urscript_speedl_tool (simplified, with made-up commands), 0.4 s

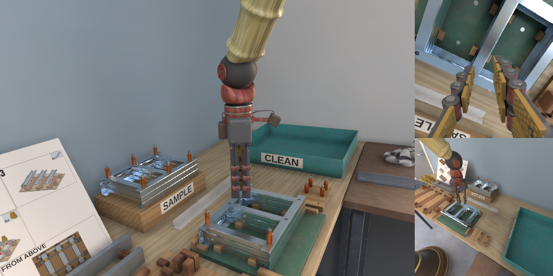R 60 321 620, -1 100 -1, -7 -1 -100, 26. Base. Camera 431, -2 30 96, 100 7 0

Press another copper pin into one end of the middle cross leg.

speedl(in_tool([0.157, -0.117, 0.015, 0.00, 0.00, 0.00]), a=5)
rq_move(204)
set_base([0.000, 0.000, 0.000])
